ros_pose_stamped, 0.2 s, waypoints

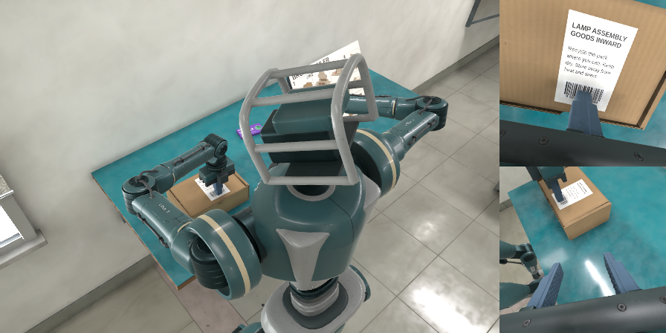R 398 -280 189, 26 64 -73, 94 -34 5, 60. L 443 -26 89, 0 1 -100, -3 -100 -1, 0. Base. Camera -338 438 1128, 56 -43 -71, -61 -79 0
right_pose: {position: {x: 0.3978, y: -0.2799, z: 0.1894}, orientation: {x: -0.754, y: -0.543, z: -0.315, w: 0.194}}
right_gripper: {position: 0.0596}
left_pose: {position: {x: 0.4433, y: -0.0255, z: 0.0890}, orientation: {x: -1.000, y: 0.014, z: -0.001, w: 0.005}}
left_gripper: {position: 0.0000}
base: {forward: 0.0000, left: 0.0000, turn_left: 0.000}

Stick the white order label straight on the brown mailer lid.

right_pose: {position: {x: 0.3993, y: -0.2805, z: 0.1890}, orientation: {x: -0.754, y: -0.542, z: -0.316, w: 0.196}}
left_pose: {position: {x: 0.4436, y: -0.0252, z: 0.0825}, orientation: {x: -1.000, y: 0.012, z: 0.003, w: 0.007}}
left_gripper: {position: 0.0005}
base: {forward: 0.0001, left: 0.0000, turn_left: 0.000}
